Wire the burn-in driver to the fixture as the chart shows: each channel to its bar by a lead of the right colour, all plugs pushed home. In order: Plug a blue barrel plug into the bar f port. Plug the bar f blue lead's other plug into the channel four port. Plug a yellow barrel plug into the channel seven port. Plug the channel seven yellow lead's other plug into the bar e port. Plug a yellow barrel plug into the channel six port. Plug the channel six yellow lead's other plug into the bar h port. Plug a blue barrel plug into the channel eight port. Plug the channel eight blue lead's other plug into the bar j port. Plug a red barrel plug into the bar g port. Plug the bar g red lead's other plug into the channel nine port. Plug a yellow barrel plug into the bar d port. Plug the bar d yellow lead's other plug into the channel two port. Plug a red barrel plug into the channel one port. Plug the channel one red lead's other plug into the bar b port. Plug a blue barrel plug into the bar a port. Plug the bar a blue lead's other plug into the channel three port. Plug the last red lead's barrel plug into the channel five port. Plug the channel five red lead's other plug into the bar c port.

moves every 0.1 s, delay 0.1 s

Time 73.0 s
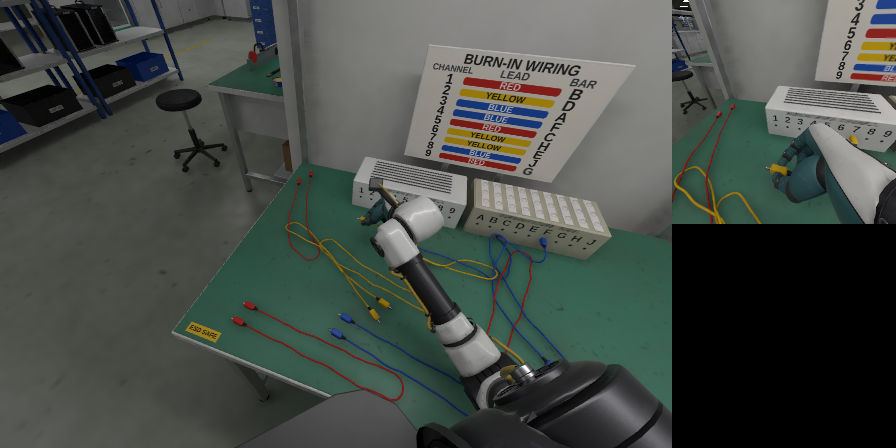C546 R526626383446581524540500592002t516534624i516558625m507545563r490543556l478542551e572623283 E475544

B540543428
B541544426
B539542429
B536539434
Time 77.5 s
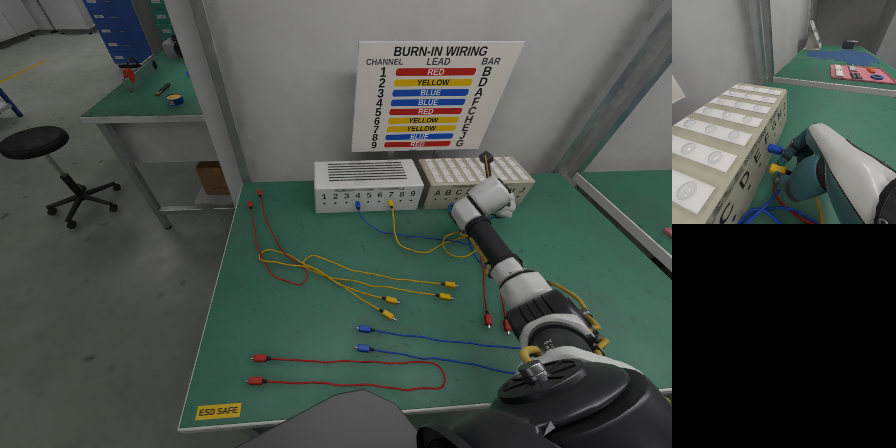C546 R619638412495581559600500508001t516535624i517557625m507545563r490543556l478542551e591602300 E475544

R499498499
Rt501510497
hold
hold
hold
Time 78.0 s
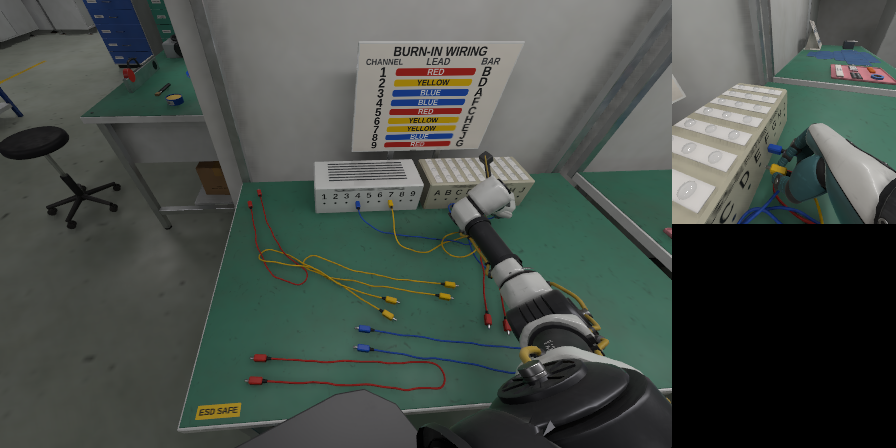C546 R619638412495581559600500508002t516533624i516557624m507545563r490543556l478542551e590602300 E475544

hold
R499497498
hold
R500497498
R500498498
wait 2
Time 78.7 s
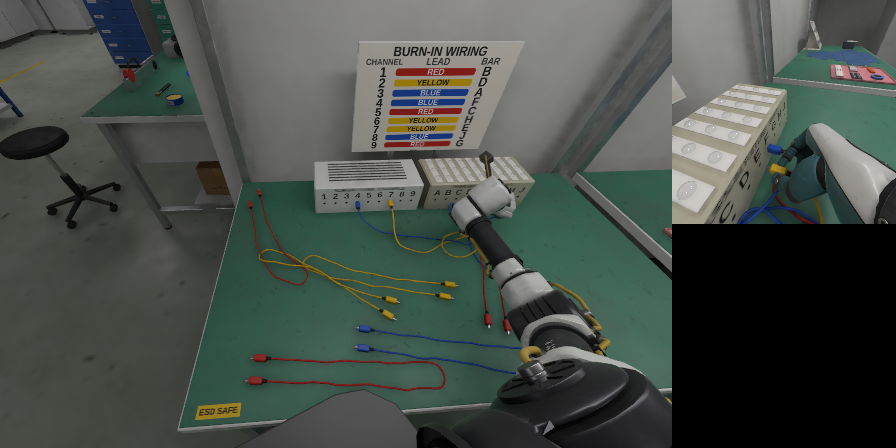C546 R619638412495581559600500508002t516533624i516557624m507545563r490543556l478542551e591602300 E475544

R500498501500499500500
R500499504500497500500
R500499505
R499499504
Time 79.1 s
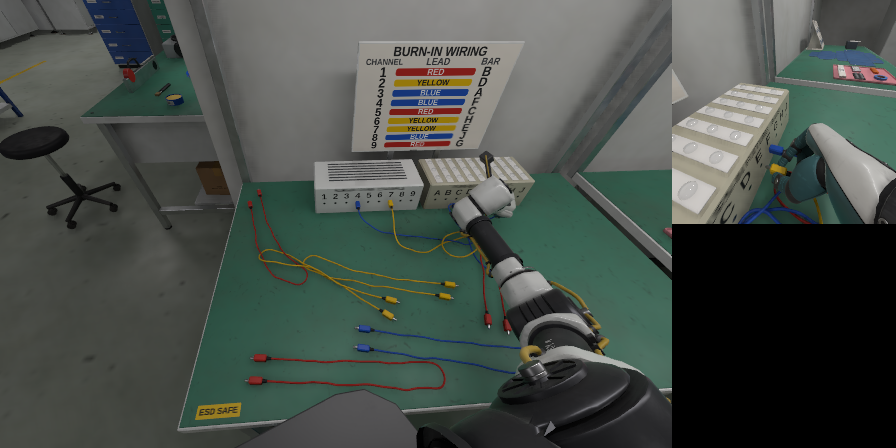C546 R619638413494581558599500511002t516533624i516557624m507545563r490543556l478542551e590602301 E475544

R499498503
R499498502
R499497502
R499498502
